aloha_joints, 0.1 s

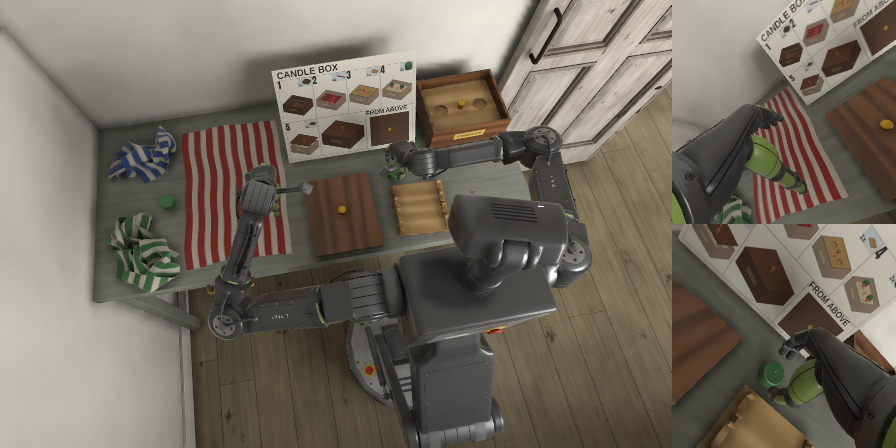R joints 82 18 -94 106 -136 81 -96, 474 24 875, 0 -1 -100, 99 15 0, 54, tips 15 12 124, 24 82 126, 7 81 125, -10 40 66, -21 39 60. L joints 8 72 27 127 76 -97 28, 371 393 1042, 0 0 -100, -100 0 0, 96, tips 15 12 123, 21 -106 124, 4 -106 125, -13 -107 122, -28 -104 102. Torso joints 379. Base. Camera -136 302 2052, 36 -5 -93, -18 -98 -2
[0.148, 1.264, 0.470, 2.213, 1.327, -1.693, 0.484, 1.00, 0.015, 0.012, 0.123, 0.021, -0.106, 0.124, 0.004, -0.106, 0.125, -0.013, -0.107, 0.122, -0.028, -0.104, 0.102, 1.436, 0.316, -1.637, 1.853, -2.370, 1.414, -1.673, 0.57, 0.015, 0.012, 0.124, 0.024, 0.082, 0.126, 0.007, 0.081, 0.125, -0.010, 0.040, 0.066, -0.021, 0.039, 0.060, 0.379, 0.000, 0.000, 0.000]

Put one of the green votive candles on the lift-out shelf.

[0.148, 1.265, 0.470, 2.213, 1.327, -1.693, 0.484, 1.00, 0.015, 0.012, 0.123, 0.021, -0.106, 0.124, 0.004, -0.106, 0.125, -0.013, -0.107, 0.122, -0.028, -0.104, 0.102, 1.406, 0.318, -1.667, 1.851, -2.430, 1.391, -1.649, 0.55, 0.015, 0.014, 0.124, 0.024, 0.081, 0.126, 0.006, 0.081, 0.125, -0.010, 0.040, 0.066, -0.022, 0.039, 0.059, 0.379, 0.000, 0.000, 0.000]
